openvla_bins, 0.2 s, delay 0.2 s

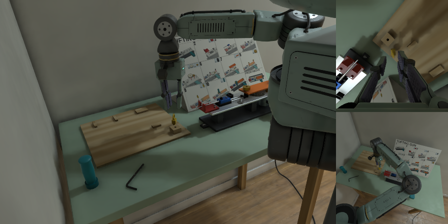R 19 -32 837, 9 88 46, -94 -8 34, 26. Base. Camera 457, -9 -88 -46

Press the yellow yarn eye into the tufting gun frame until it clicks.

127 132 130 128 128 128 55 128 128 128
